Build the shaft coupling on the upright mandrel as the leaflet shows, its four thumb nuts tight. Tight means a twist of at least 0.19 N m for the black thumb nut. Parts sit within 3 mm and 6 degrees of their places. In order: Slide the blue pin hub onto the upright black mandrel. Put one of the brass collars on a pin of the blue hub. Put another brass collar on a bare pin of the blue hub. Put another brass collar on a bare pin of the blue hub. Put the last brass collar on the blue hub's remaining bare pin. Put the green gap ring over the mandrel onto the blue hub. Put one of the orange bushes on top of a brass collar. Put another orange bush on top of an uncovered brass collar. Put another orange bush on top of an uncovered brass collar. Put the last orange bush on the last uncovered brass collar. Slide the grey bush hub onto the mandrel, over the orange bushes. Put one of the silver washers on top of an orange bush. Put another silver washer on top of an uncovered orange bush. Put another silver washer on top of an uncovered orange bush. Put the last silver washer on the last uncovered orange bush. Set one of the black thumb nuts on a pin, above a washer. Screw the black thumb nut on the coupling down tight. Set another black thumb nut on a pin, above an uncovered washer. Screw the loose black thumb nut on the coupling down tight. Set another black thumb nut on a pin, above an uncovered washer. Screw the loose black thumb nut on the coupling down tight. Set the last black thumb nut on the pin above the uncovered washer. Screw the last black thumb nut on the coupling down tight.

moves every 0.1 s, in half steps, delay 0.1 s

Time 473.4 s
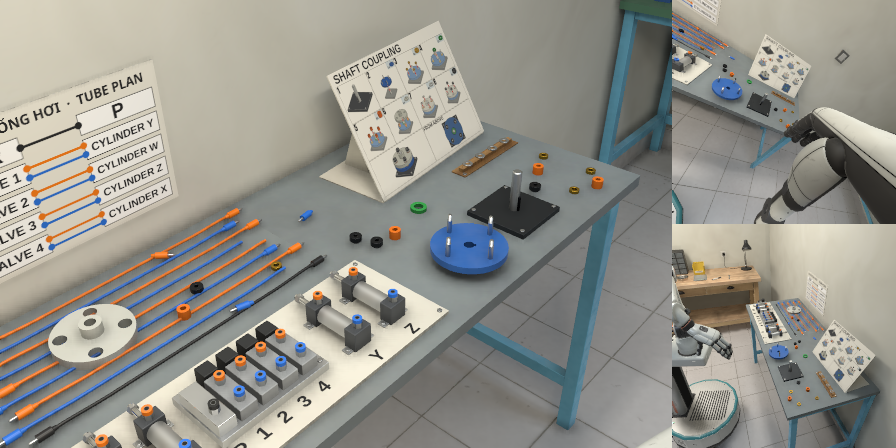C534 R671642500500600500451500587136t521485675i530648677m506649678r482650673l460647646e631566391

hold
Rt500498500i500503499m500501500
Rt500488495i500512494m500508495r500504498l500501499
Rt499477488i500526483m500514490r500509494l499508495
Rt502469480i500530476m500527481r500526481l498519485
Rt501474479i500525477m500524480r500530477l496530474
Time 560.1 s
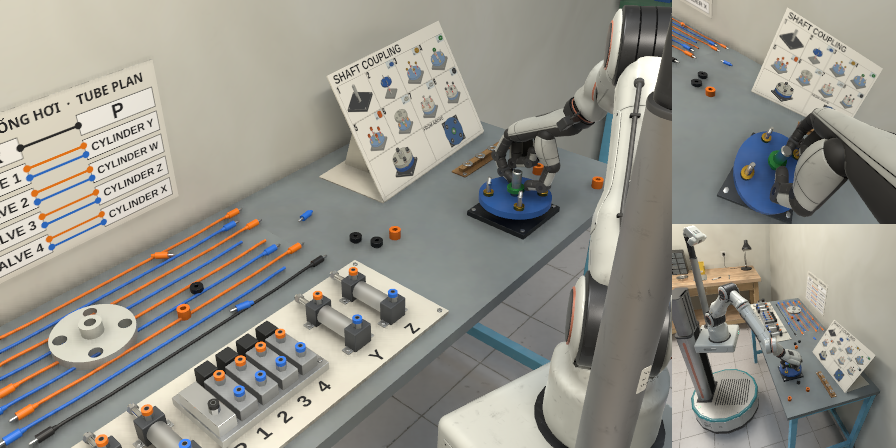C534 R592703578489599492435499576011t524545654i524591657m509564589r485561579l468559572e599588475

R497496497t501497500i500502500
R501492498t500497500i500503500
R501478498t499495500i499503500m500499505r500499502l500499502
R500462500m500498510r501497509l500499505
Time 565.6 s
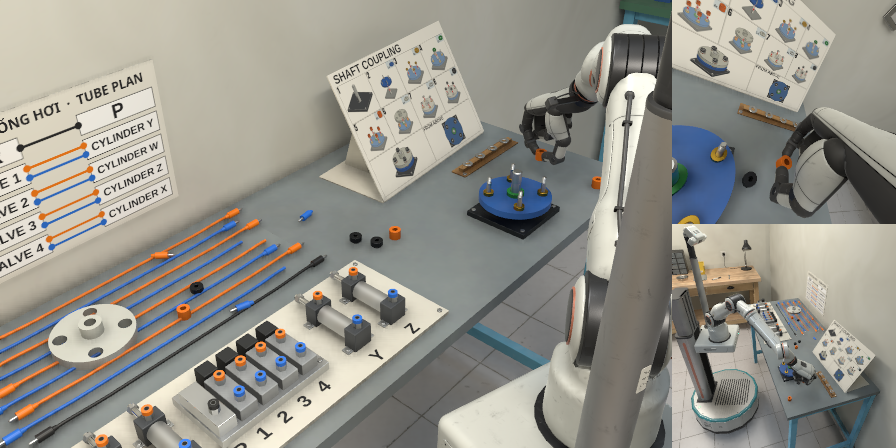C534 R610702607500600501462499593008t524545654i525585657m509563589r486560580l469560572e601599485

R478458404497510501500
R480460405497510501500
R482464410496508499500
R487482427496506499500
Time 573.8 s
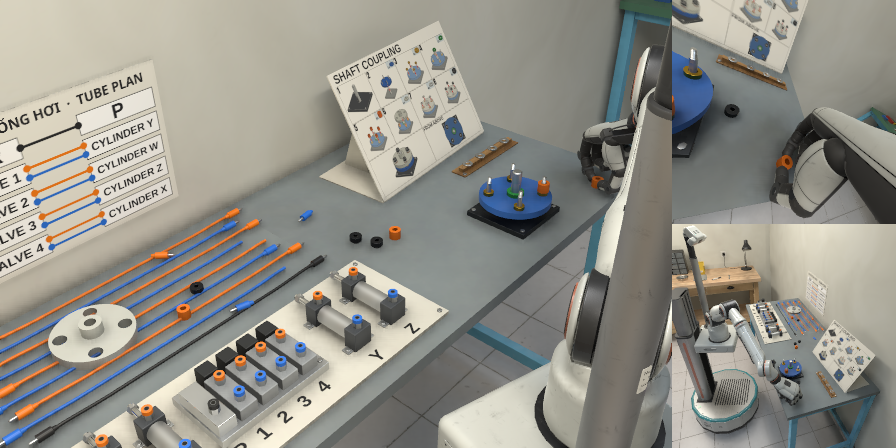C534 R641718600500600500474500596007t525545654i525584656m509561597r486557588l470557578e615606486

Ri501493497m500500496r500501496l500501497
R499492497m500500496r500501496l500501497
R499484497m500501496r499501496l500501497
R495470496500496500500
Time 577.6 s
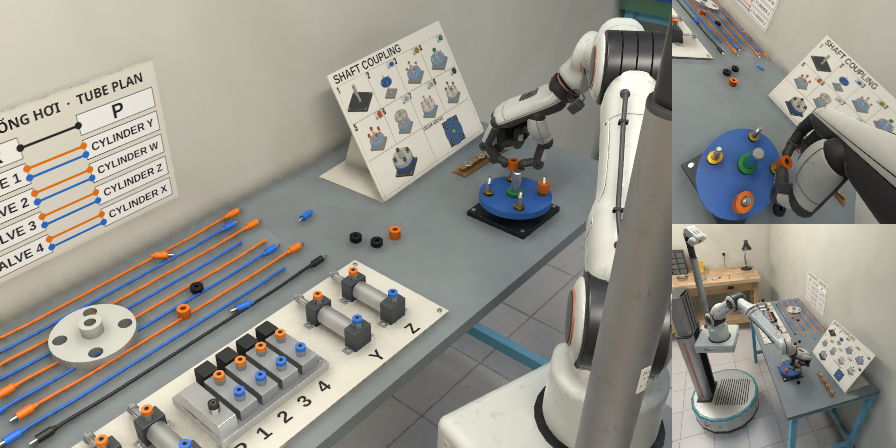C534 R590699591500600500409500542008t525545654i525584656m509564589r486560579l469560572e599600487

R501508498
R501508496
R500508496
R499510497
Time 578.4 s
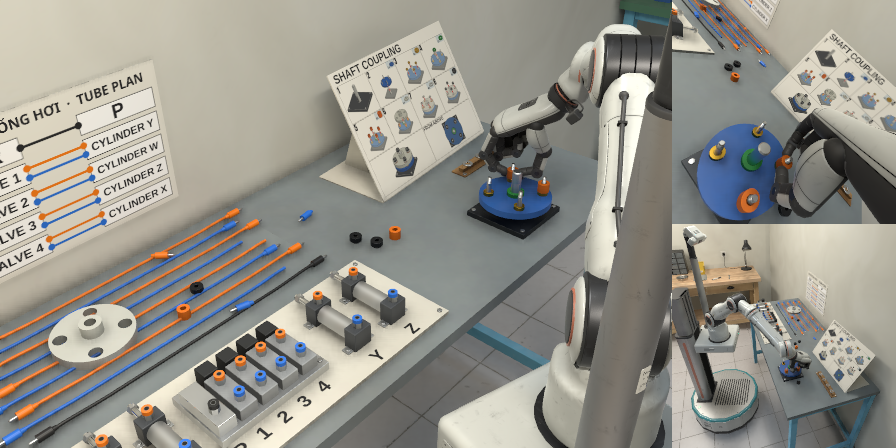C534 R590704591500600500409500542008t525545654i525584656m509564589r486560579l469560572e600602488

R499504497
hold
Rt501506498r499501500
hold
Rt501504499i501495498r500501500
Rt500501500i500498500r501500500
R501502496t500499500i500501500
R501500496i500502500
Rt500498500i500502500
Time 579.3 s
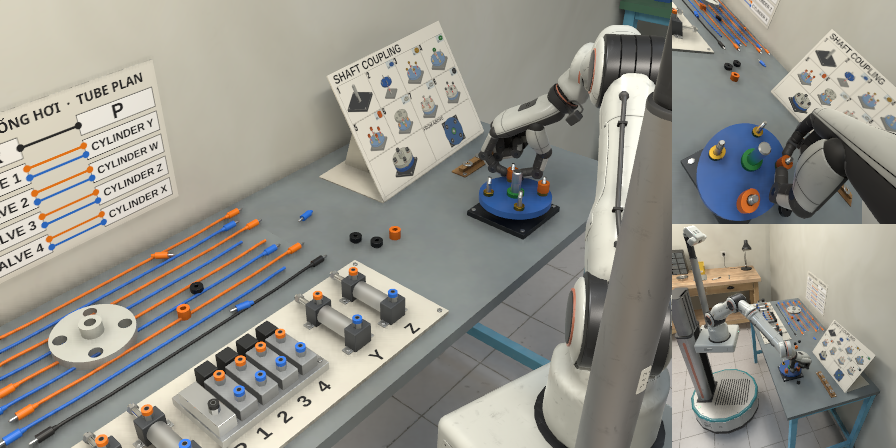C534 R590704591500600500409500542010t525544654i525585656m509564589r486560580l469560572e600602488

R499496497t500497500i500502500
R499490497t499494500i499508500m500499503r499499502l500499502
R499476497i498509500m500498509l501498505
R499456497t499497500i499506500m500497510r500498509l501497508
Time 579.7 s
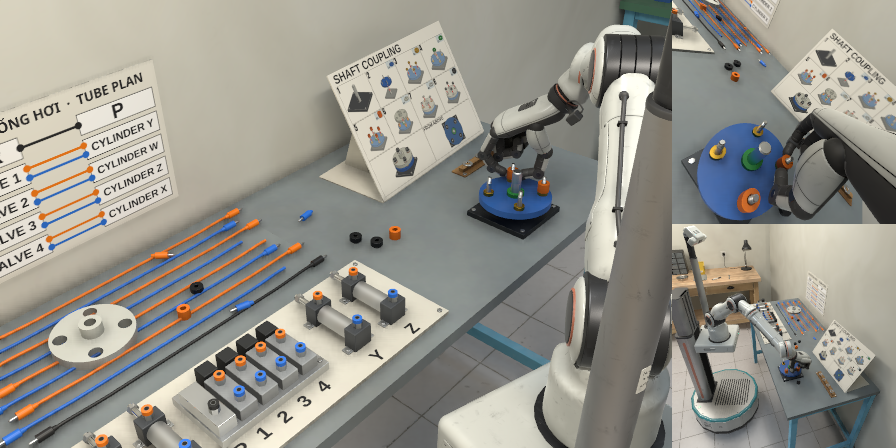C534 R590703591500600500409500542017t524539654i525591656m509564590r486560581l469559573e599601487

R493428495500502500500m500498510r500498506l501498504
R481416489500506500500m500500508r500499504l500499502
R452436474500510500500r500500503l500500502
R425468461498512499500m500501503r500500503l500500504
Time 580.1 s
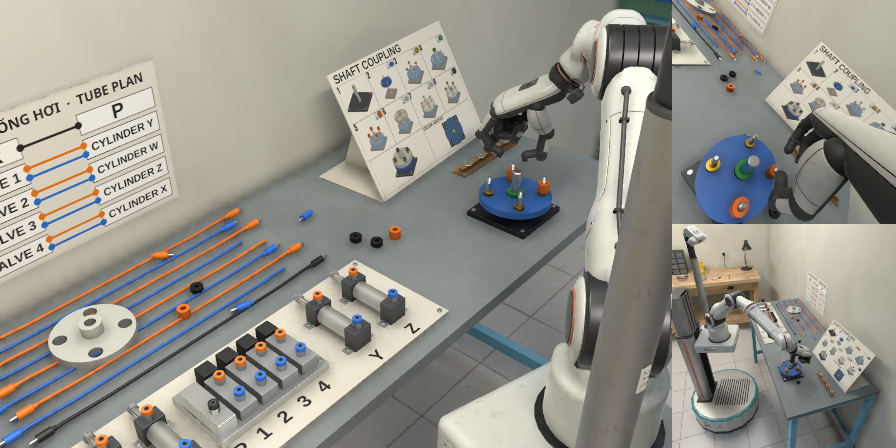C534 R589691590500600501410500544019t524537654i524595656m509561602r486558587l469557579e598596483

R408502455498514499500l501500502
R407522453500514500500m499500501r500500503l501500502
R407530451500514500500r500500503l501500502
R409530451500514500500m500500501
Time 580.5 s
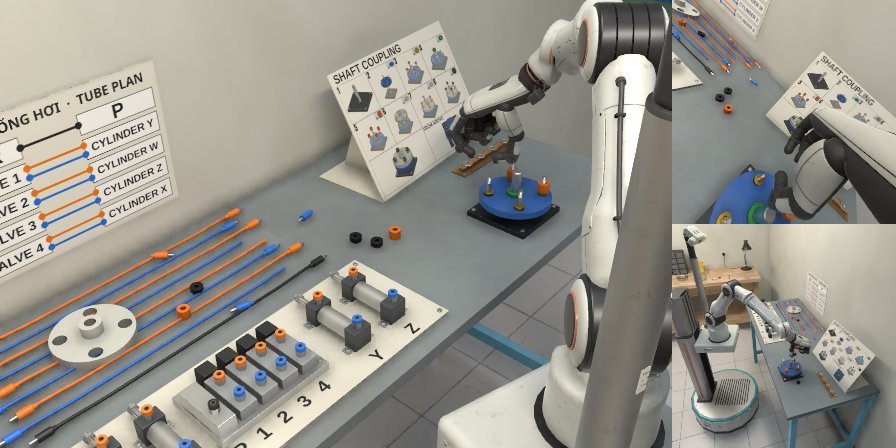C534 R568690580501600500416501554020t524537654i524595656m509562605r486558591l470556582e587583471

R409530451500514500500r500499502l500499502
R409530453502514501500
R409530453501514503500
R409532451499514502500
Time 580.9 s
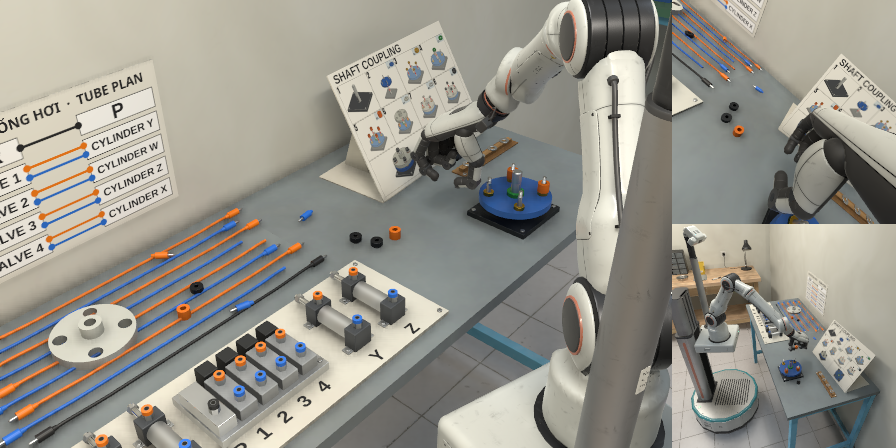C534 R550697571501600500422501562020t524537654i524595656m509562605r486557594l469556585e581580466

R416534456500512500500
R425538461502508501500
R452538474502504501500
R478532485
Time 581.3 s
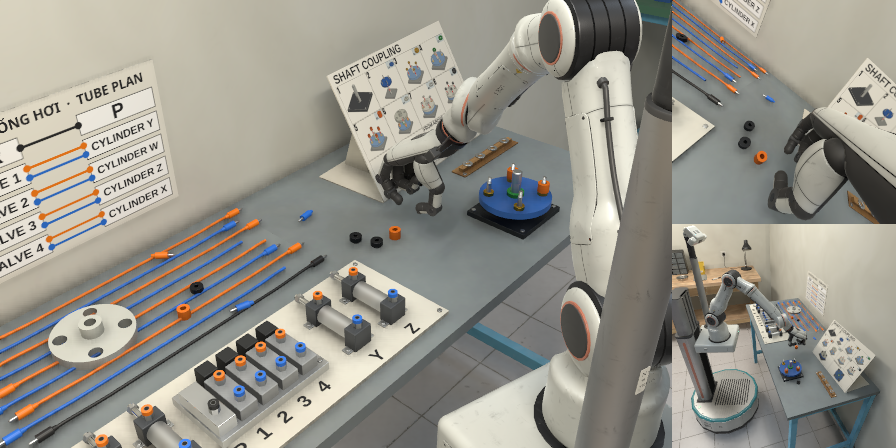C534 R531705562501600499428501569020t524537654i524595656m509562605r486557594l469555585e574578462

R493516495501502503500
R499502497
hold
hold
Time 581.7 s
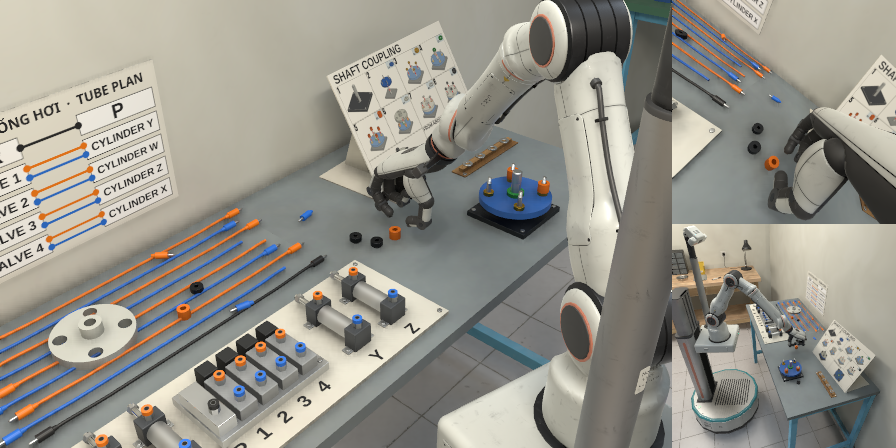C534 R528709560500600500429500570020t524537654i524595656m509562605r486557594l469555585e572579463

hold
R491508497
R481520493
R486530493
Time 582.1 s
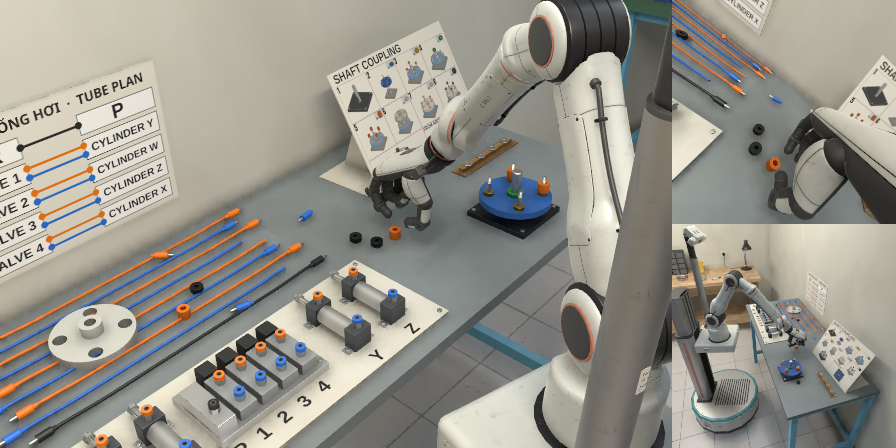C534 R525712560500600500429500570020t524537654i524595656m509562605r486557594l469555585e571580464

R495532496
R501526498
R501514498
R501506498
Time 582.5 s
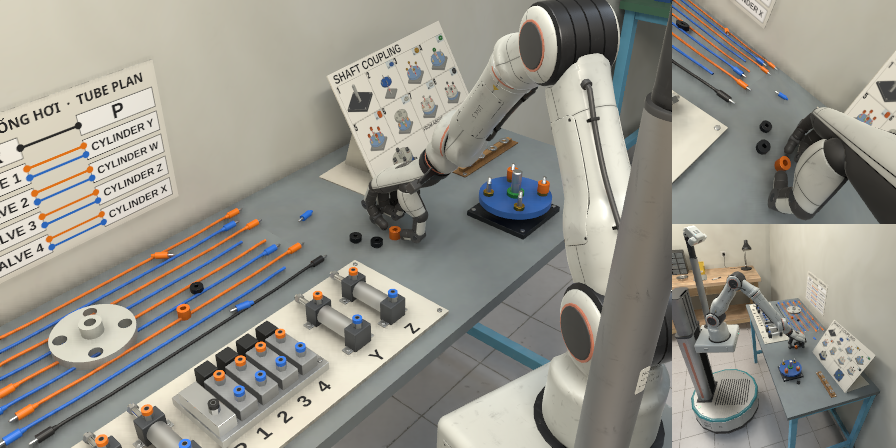C534 R525717560500600500429500570020t524537654i524595656m509562605r486557594l469555585e570582467

hold
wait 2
Rt501506501i501495501
Rt500511501i501489501
Rt500511500i501488500
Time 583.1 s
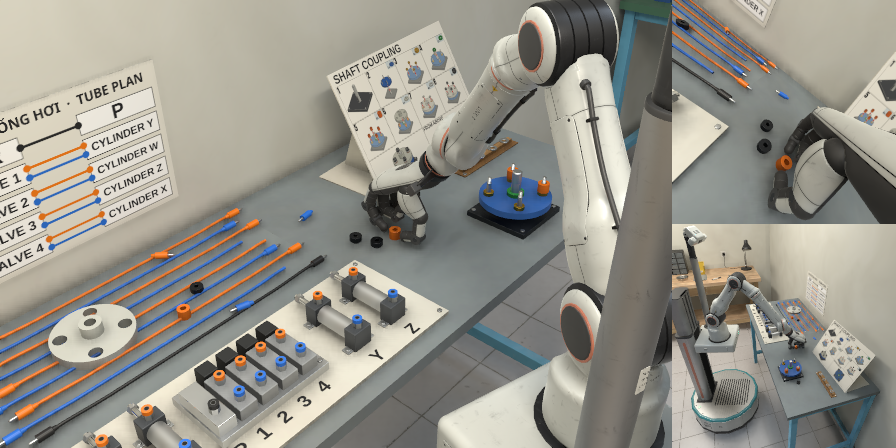C534 R525718560500600500429500570018t524539654i524594656m509562605r486557594l469555585e570582468

Rt500508500i500494500
Rt500495499i500498498
Rt501498498i501496497m500500497r500501497l501500498
Rt501501497i502493496m500499495r500500496l501501496
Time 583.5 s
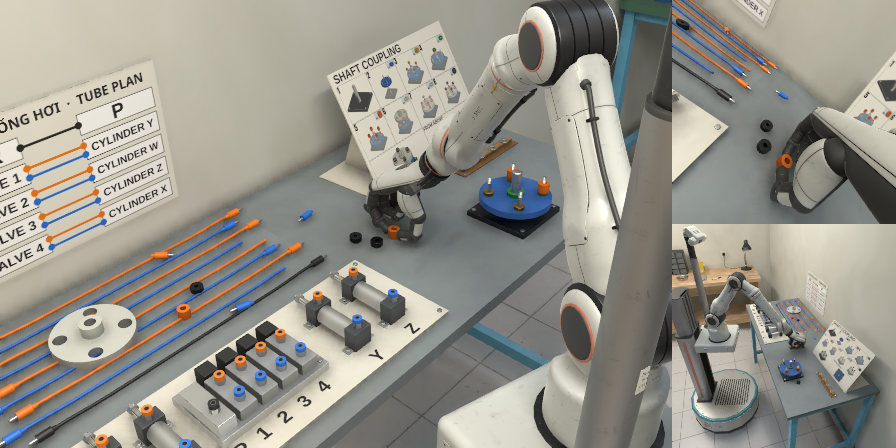C534 R525718560500600500429500570009t524544655i525587657m509562605r486557594l469555585e570582468

Rt501505497i501494497r500500496
Rt501508498i501493498m500500495r500500496l501501496
Rm500500495r500500496l501501496
Rr499500496
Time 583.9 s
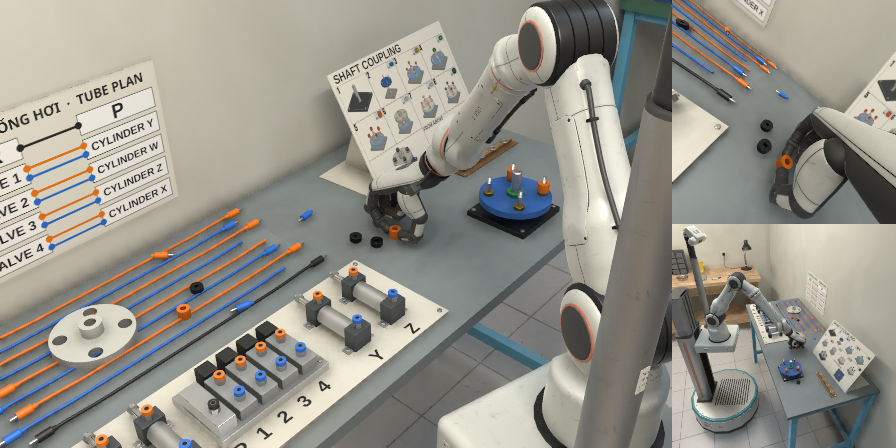C534 R525718560500600500429500570007t525544654i526584656m509561599r486557589l470557580e570582468

Ri501493497m500500496r499501496l500501497
Rm500500496r500501496l500501497
R501492498m500500496r500501496l500501497
R501484498m500501496r500501496l500501497
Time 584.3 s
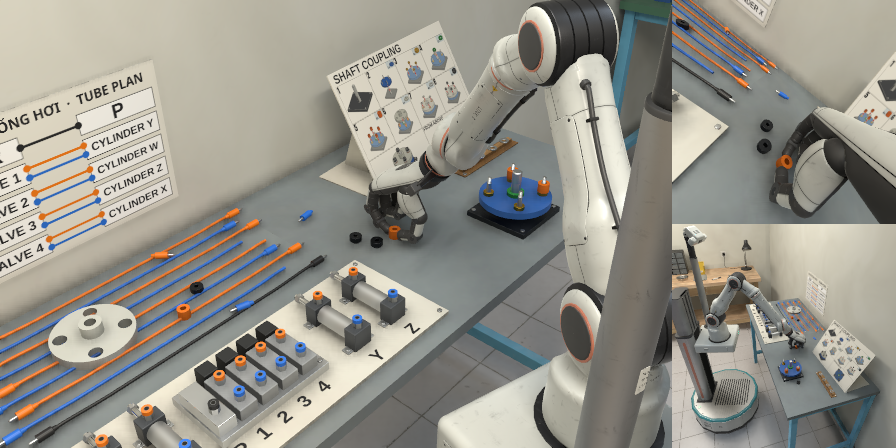C534 R525718560500600500429500570007t525544654i525584657m509561594r486558584l470558576e570582467

R503468497500504500500
R509452499500514500500m500502498r499502498l500501498
R517438500500522500500
R526436499498528499500
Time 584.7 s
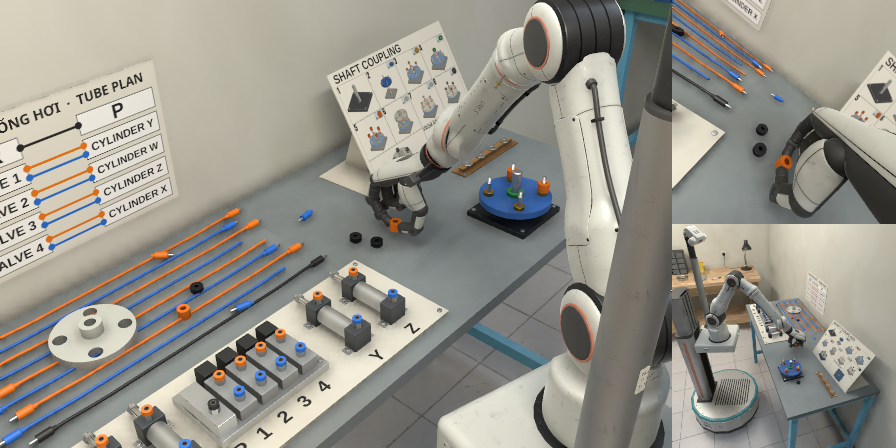C534 R526709560500600500434500575008t525544654i525584657m509563590r486559580l469559573e572577461

R532440499498532499500m500501499r500502499
R536448501501532498500
R540456500501532498500
R542462501499530497500
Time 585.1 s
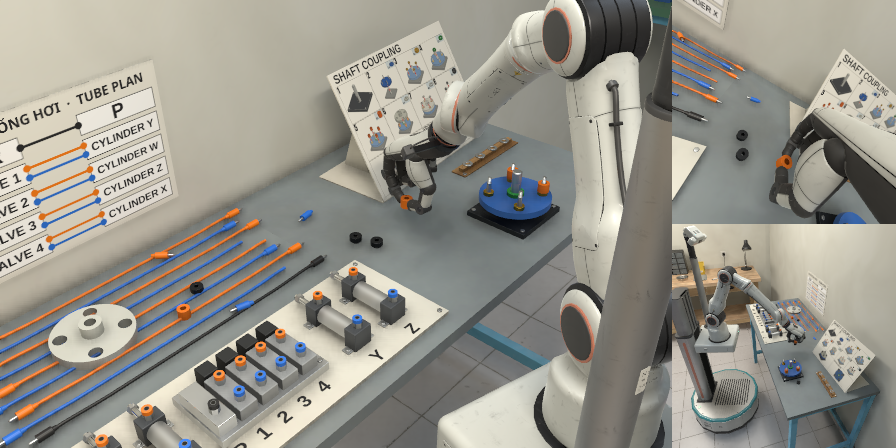C534 R532698560499600500451500587009t525544654i525584657m509564589r486561579l469560572e574573453

R546466502499530497500
R551472500499532497500
R555478501501534498500
R560480505501536498500
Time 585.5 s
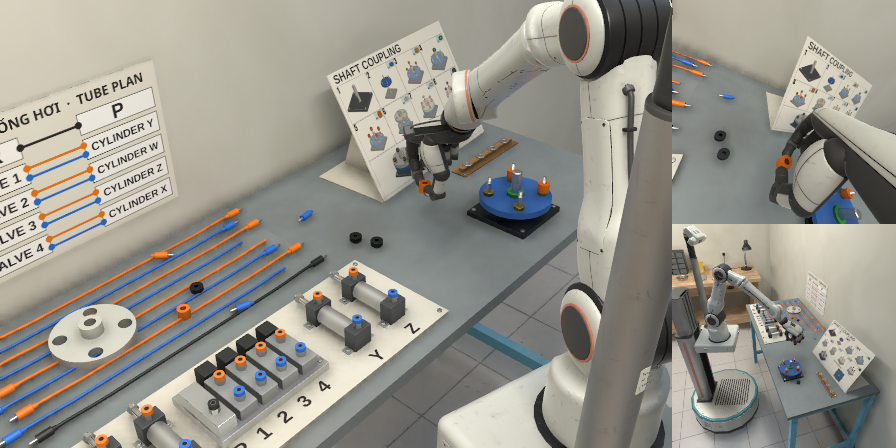C534 R543690560499600500476500597009t525544654i525584657m509564589r486561579l469560572e577570444

R563486504499536497500
R563490502499536497500
R565496503499538497500
R567500504499538497500
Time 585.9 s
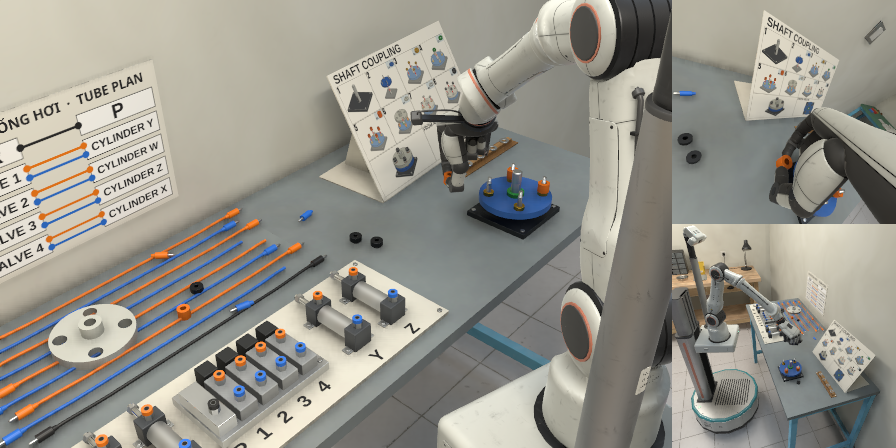C534 R556688561499600500504500600009t525544654i525584657m509564589r486561579l469560572e578569442

R567504504499538497500
R570508502500538496500
R572512501500536496500
R575514500501536498500
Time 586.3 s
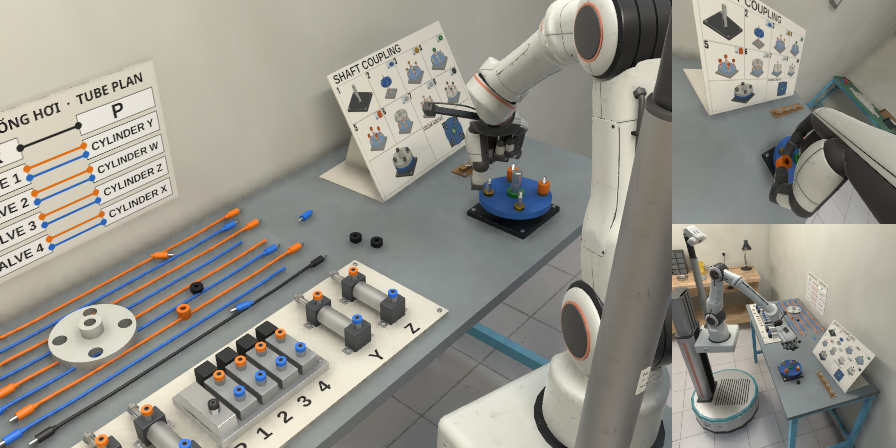C534 R570689562499600500532501595009t525544654i525584657m509564589r486561579l469560572e579569443

R577518501501538498500
R572518501499532497500
R557514502499520497500
R537510499499510497500
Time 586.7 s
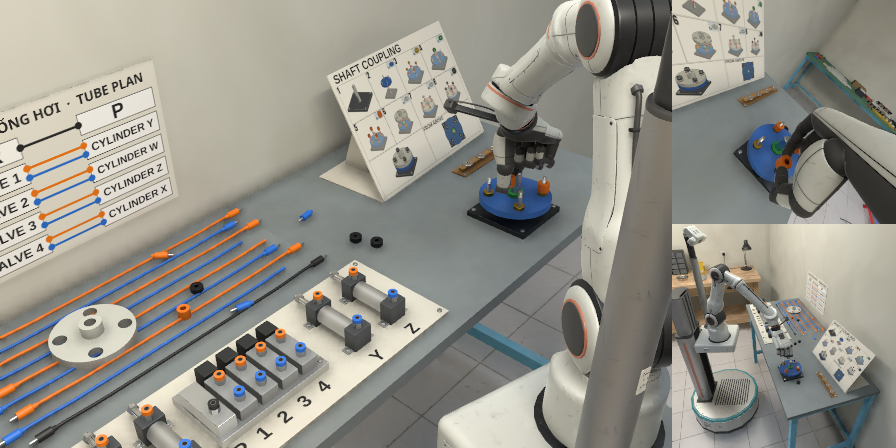C534 R586692563499600500554501584009t525544654i525584657m509564589r486561579l469560572e580570446

R516506497
hold
hold
hold
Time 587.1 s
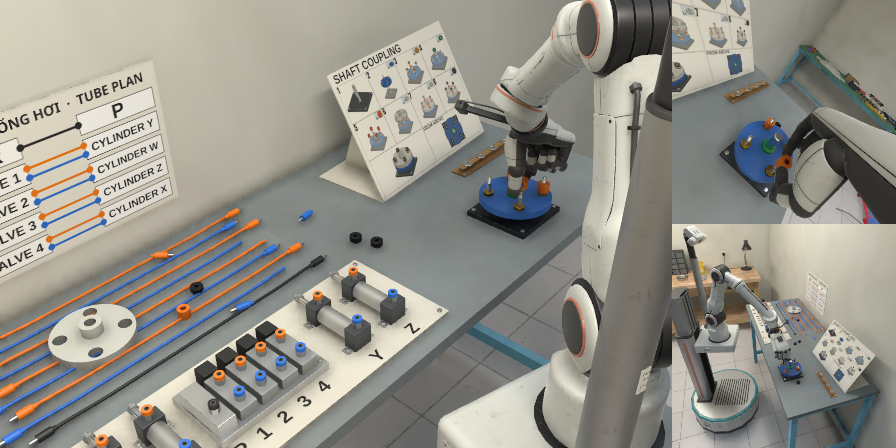C534 R589693562500600500556501583009t525544654i525584657m509564589r486561579l469560572e581571447

R501498498501502498500
hold
R501498498500500500500
hold
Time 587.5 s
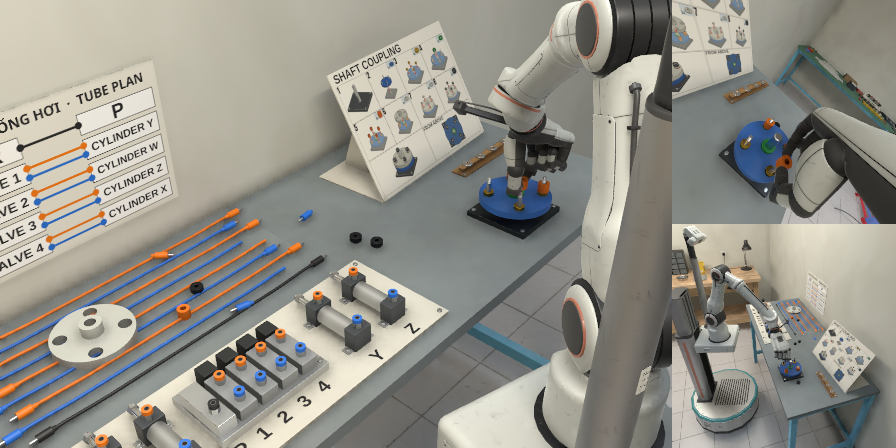C534 R589693562500600500557500582009t525544654i525584657m509564589r486561579l469560572e581571447

hold
R501502498
R503506499
R503510499
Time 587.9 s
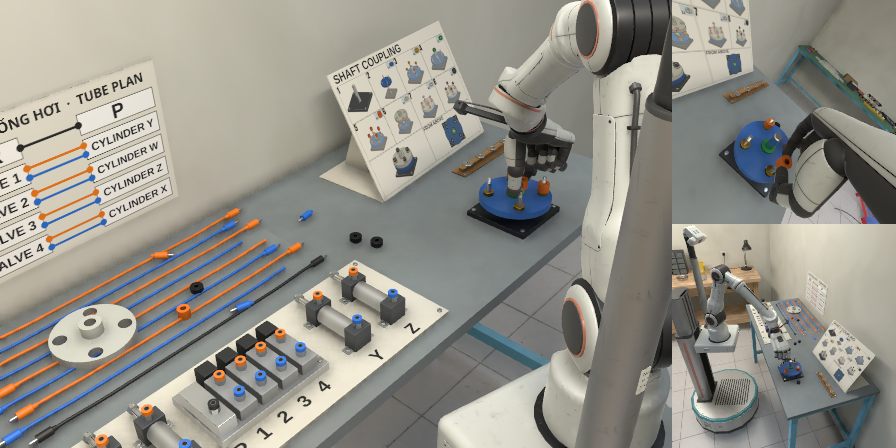C534 R589693562500600500557500582009t525544654i525584657m509564589r486561579l469560572e581571447

R501510498
R499510497
R499510497
R501510498
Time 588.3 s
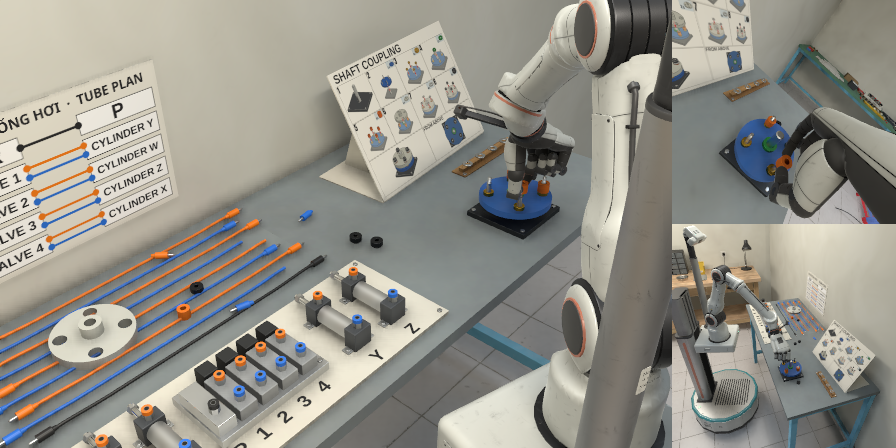C534 R589696562500600500557500582009t525544654i525584657m509564589r486561579l469560572e580571449

R501510498
R501508498
R501508498
R500508500
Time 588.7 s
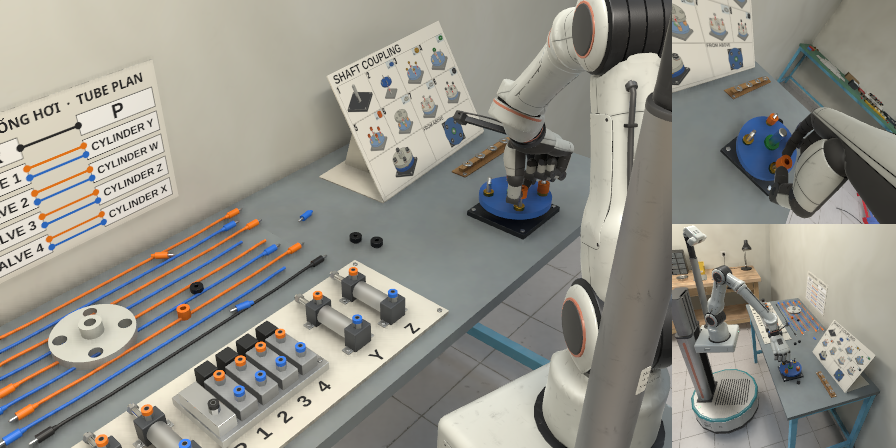C534 R589699562500600500557500582009t525544654i525584657m509564589r486561579l469560572e580572450

R500510500
R501510498
R501510498
R501510498
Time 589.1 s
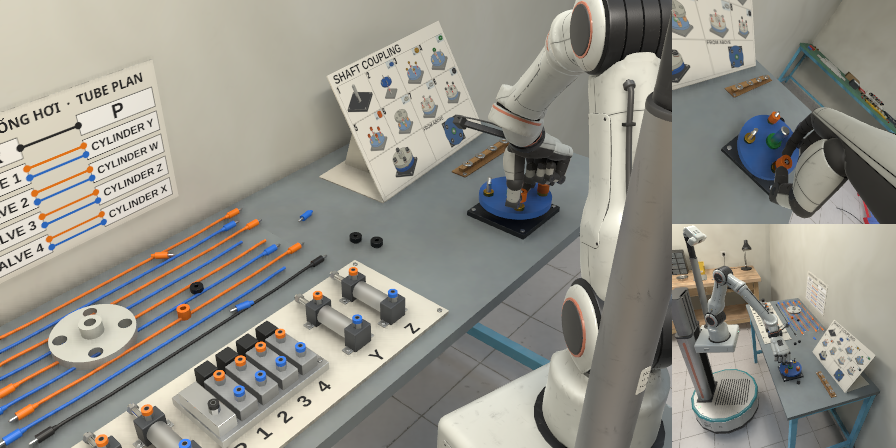C534 R589701562500600500557500582009t525544654i525584657m509564589r486561579l469560572e580572451

R501510498
R501510498
R501508498
R501508498
